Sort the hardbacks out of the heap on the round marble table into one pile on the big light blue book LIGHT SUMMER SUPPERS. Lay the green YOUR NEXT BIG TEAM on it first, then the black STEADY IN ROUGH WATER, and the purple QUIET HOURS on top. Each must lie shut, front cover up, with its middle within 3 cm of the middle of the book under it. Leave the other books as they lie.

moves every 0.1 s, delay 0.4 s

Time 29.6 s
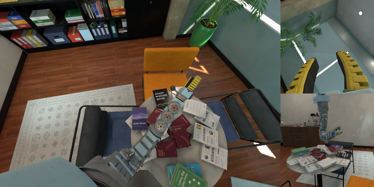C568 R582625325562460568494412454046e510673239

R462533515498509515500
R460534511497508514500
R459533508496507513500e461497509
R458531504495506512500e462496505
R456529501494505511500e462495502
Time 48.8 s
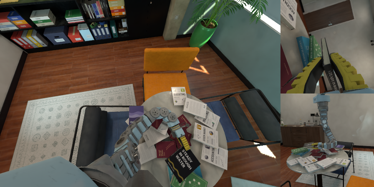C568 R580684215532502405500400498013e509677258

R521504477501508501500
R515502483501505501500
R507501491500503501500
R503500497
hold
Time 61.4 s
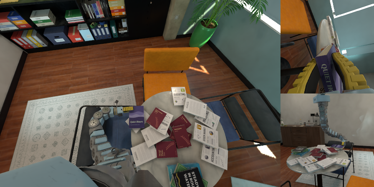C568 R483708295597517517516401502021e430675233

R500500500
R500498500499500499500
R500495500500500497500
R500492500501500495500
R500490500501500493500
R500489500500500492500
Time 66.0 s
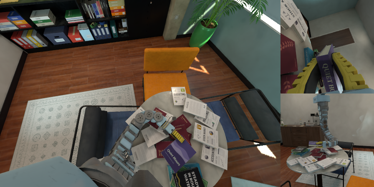C568 R574681228564497423497400502020e488682246

R528501460501515501500e550493498
R526501460500515501500e551491496
R527500460501515501500e552488495
R525500462501514501500e551487493
R521500466501513501500
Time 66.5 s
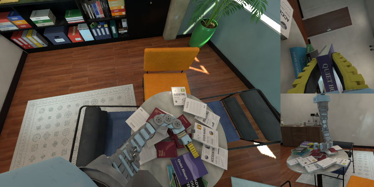C568 R591682205538498408499400501020e515680246

R516501472501511501500
R512500480501507501500
R508499488500504501500
R503500495500502501500
hold
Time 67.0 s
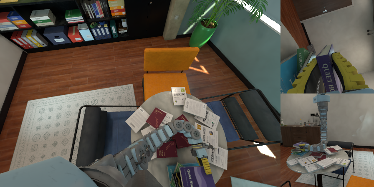C568 R603683184512499401499400501020e542673242

hold
hold
R500505500500500502500
R500511500501500502500
R500517500502500501500
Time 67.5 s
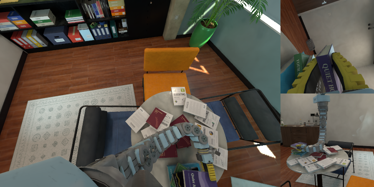C568 R606683180506500400499400500020e546671241

R500519500503500501500
R500514500505500501500
R501508500507500501500
R501506500507500502500
R501506500506500502510
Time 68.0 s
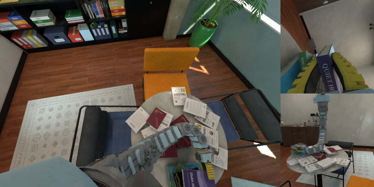C568 R606689179506502400500400498020e547671242

R500506500505500501500
R500505500505500501510
R500505500504500501500
R500505500503500500500
R500504500
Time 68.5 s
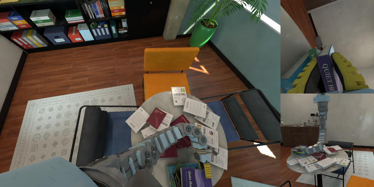C568 R606694180506515401501401485027e547671241

hold
hold
hold
hold
hold
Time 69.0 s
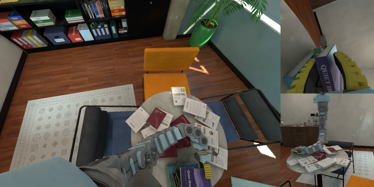C568 R606697179506520402501402480034e547670241

R499501500
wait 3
R500500506
R499500512
R498499520
R500499523
R508495518
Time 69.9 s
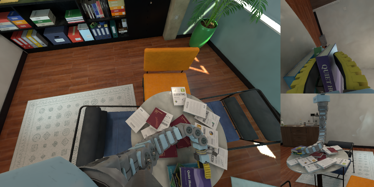C568 R606697180506520402501402480034e547670241

R517489509500500500500
R522487501
R522488498
R515490495
R508492494
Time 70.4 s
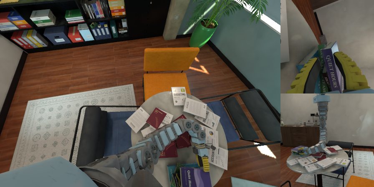C568 R608695189506520402501402480034e550667248

R496497493
R489499492
R486500492
R487500492
R487500492
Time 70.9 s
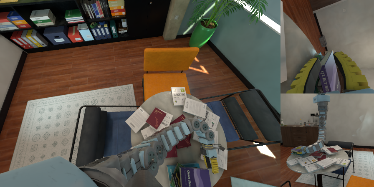C568 R616690187506521402501402479034e556663247

R487500492
R488500493
R490500495
R499498500
R508495505500500500511
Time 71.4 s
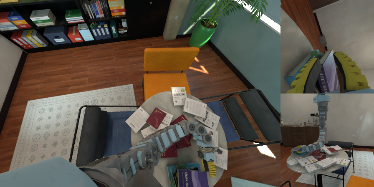C568 R608690183506521402501402479034e547668243

R512487512503500500500
R510480516506500501531
R507473520510500501500
R503468523513500501527
R501469521512500501500e505474521
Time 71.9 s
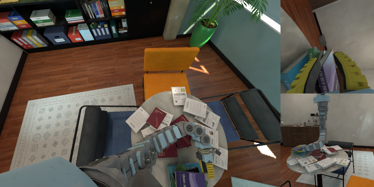C568 R608688183506522403501402479044e547667244

R501474518510501501512e506473522
R501480513507501501500e506478516
R501486508504500501500e504485510
R500493503502500500500
hold
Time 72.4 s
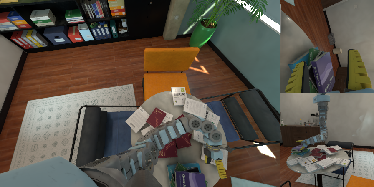C568 R610672194506541409503409459088e551654254

hold
hold
hold
hold
hold
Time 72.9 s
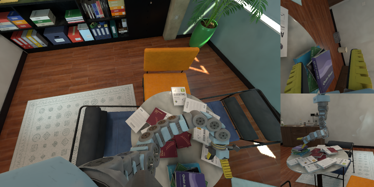C568 R611667198506547412503412453092e551650257

hold
hold
hold
hold
hold
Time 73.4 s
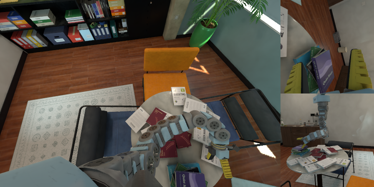C568 R611667198506547412503412453092e551650257

hold
hold
hold
hold
hold
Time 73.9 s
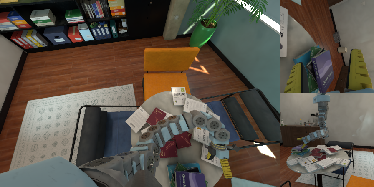C568 R611667198506547412503412453092e551650257

done
